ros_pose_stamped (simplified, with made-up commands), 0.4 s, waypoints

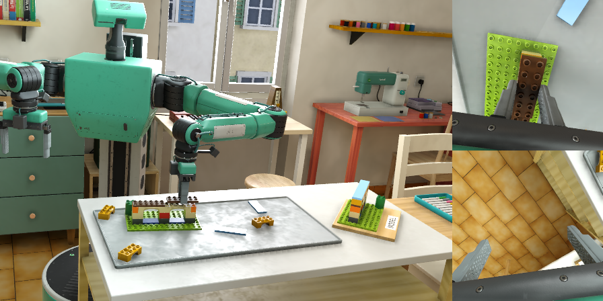R 633 -87 1000, 0 1 -100, 0 100 1, 110. L 540 361 877, 1 0 -100, 95 32 1, 31. Base. Camera 2073 570 1514, -95 -6 -29, -9 99 9
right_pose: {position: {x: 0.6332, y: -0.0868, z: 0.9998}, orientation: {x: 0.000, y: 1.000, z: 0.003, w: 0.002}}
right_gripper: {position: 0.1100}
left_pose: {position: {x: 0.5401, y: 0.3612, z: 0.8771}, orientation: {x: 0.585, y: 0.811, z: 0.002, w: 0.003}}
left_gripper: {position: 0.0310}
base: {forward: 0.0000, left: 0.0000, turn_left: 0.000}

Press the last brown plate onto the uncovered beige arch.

right_pose: {position: {x: 0.6332, y: -0.0866, z: 0.9997}, orientation: {x: 0.000, y: 1.000, z: 0.003, w: 0.002}}
left_pose: {position: {x: 0.5416, y: 0.3553, z: 0.8677}, orientation: {x: 0.582, y: 0.813, z: 0.002, w: -0.001}}
left_gripper: {position: 0.0000}
